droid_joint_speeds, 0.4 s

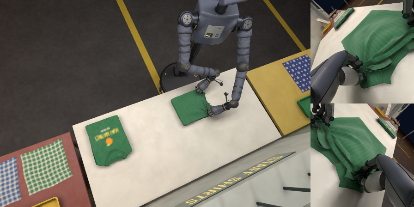R joints 50 -2 -105 81 26 -109 143, 406 14 21, 7 -8 -99, 64 -76 11, 0, tips 17 46 120, 21 61 125, 4 59 124, -13 56 122, -28 57 109. L joints 43 14 -43 45 81 -61 -78, 598 88 22, 2 -10 -99, -19 98 -11, 3, tips 16 -47 123, 20 -67 125, 3 -63 126, -13 -60 121, -28 -63 110. Torso joints 817. Base. Camera 1115 -584 1584, -35 11 -93, 2 99 11

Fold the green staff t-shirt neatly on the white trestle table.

[0.05, 0.05, 0.05, 0.16, 0.02, -0.11, -0.01, 1.00, -0.001, 0.003, 0.000, 0.000, 0.000, 0.000, 0.000, 0.000, 0.000, 0.000, -0.004, 0.001, 0.000, -0.002, 0.000, 0.01, 0.06, -0.01, 0.19, -0.04, -0.05, 0.16, 1.00, 0.000, 0.000, 0.000, 0.000, 0.000, 0.000, 0.000, 0.000, 0.000, 0.000, 0.000, 0.000, 0.000, 0.000, 0.000, 0.001, 0.000, 0.000, 0.000]
